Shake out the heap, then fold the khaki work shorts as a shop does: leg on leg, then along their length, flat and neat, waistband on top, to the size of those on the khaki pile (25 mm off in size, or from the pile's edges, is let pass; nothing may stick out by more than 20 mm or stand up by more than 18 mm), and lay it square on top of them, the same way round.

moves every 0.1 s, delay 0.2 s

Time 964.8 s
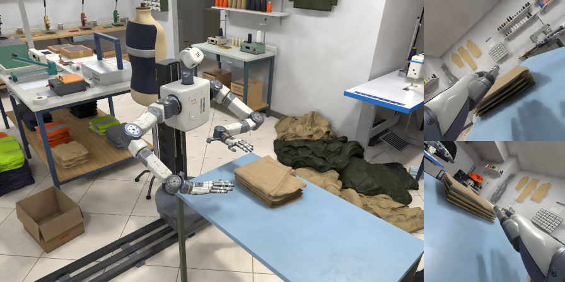C527 R506744579561579500579439501030t556604575i527644597m504654602r483642601l460624584e402681618 L540735658542571443457571556024t567407577i523372611m503365618r485370612l462386595e569724757

Lt510518507i499514506m500515506r501515506l496513506
Lt508520510i499514505m500516505r501515505l497514505
Lt505521511i499514504m500516504r501515504l499513504
Lt504522510i499514503m501516503r501515503l501513503
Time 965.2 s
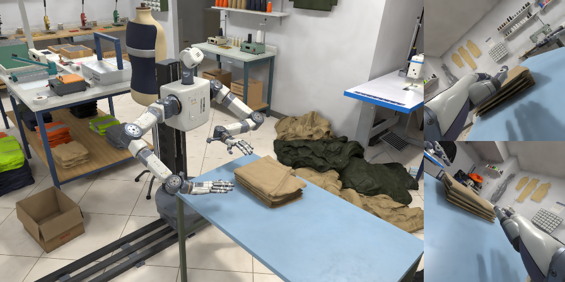C527 R506744579561579500579439501030t556604575i527644597m504654602r483642601l460624584e402681618 L540735658542571443457571556023t583424581i525388620m501384628r483388622l455402604e569724757

Lt503521508i499513503m501516502r501515502l503512503
Lt501517506i499511502m501516501r502515501l504512502
Lt499511505i499511502m501516500r502515500l505512501
Lt497506504i499511501m501516499r502514499l505512500
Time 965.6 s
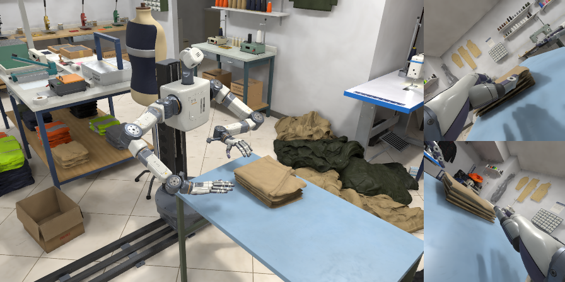C527 R506744579561579500579439501030t556604575i527644597m504654602r483642601l460624584e402681618 L540735658542571443457571556030t589450594i524405625m502404632r485407627l455419608e569724757

Lt497503503i499511501m501516498r501511499l504510500
Lt497501503i499511500m501515497r500508498l504509500
Li499511500m501515496r500506498l503508500
Lt499500501i499511499m501515495r500504498l503508499
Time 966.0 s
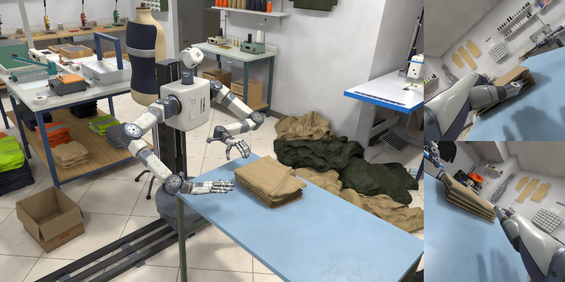C527 R506744579561579500579439501030t556604575i527644597m504654602r483642601l460624584e402681618 L540735658542571443457571556026t587460599i523418627m503422632r487424626l460432609e569724757

Li499511499m500514494r500504498l502506499
Lt499501500i499511498m500510495r500504498
Lt488505509m500506496l500501500
Lt485505511l498501500
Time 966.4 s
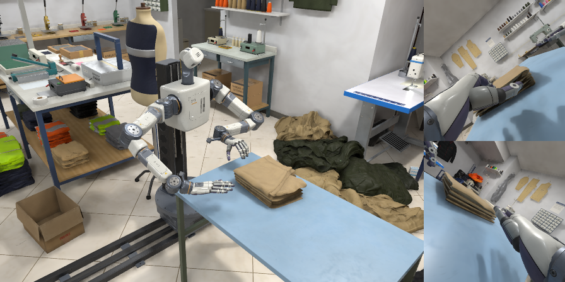C527 R506744579561579500579439501030t556604575i527644597m504654602r483642601l460624584e402681618 L540735658542571443457571556009t585460602i521431627m504442627r487431624l463443609e569724757

Lt486504510
Lt487502507
Lt486502507
Lt485502506
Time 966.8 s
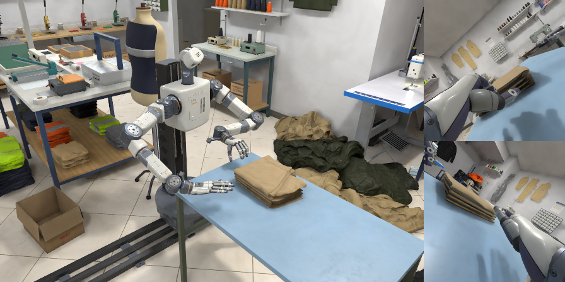C527 R506744579561579500579439501030t556604575i527644597m504654602r483642601l460624584e402681618 L540735658542571443457571556006t571466612i521440625m504450622r487435622l464444609e569724757

L500501499t485501505
L500502499t485501504
L500504498t485500504
L501505498500499500500t485500503
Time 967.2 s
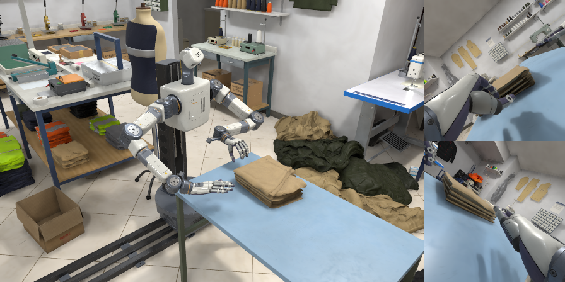C527 R506744579561579500579439501030t556604575i527644597m504654602r483642601l460624584e402681618 L540735658542571443457571556008t553468620i521440625m504450622r487435622l464444609e569724757

L501507497t484499503
L502508496500498500500t484499502
L502509495t484499501
L503508495500498500500t486498499
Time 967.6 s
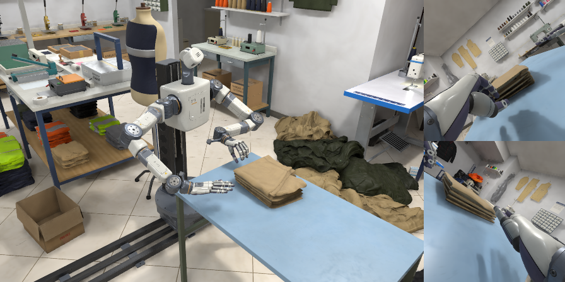C527 R506744579561579500579439501030t556604575i527644597m504654602r483642601l460624584e402681618 L540736657543571444457571556008t537468624i521440625m504450622r487435622l464444609e568725757

L504508494500498500500
L504507494500498500500e497500494
L505507493500498500500t499500500
L505505493500498500500
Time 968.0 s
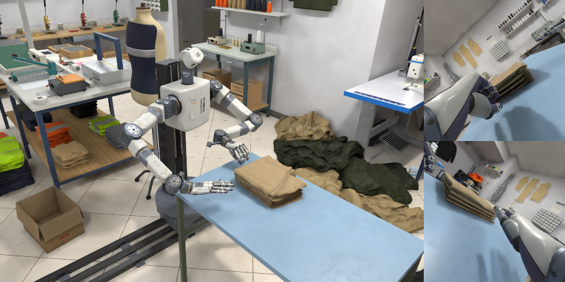C527 R506744579561579500579439501030t556604575i527644597m504654602r483642601l460624584e402681618 L541740655544571445455571555006t516466624i521440625m504450622r487435622l464444609e567726756

L505505492
L505503492
L505503492
L505502493
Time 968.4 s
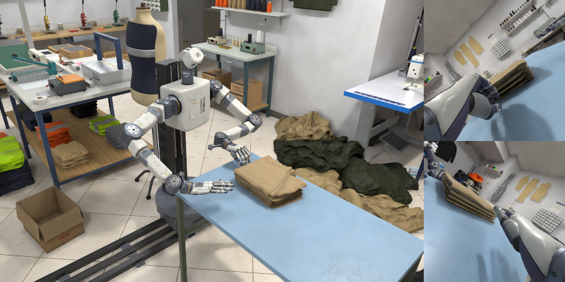C527 R506744579561579500579439501030t556604575i527644597m504654602r483642601l460624584e401681618 L543742653545571446454571554006t515466624i521440625m504450622r487435622l464444609e566726754

L505502494
L503501496
L502500498
L501500499
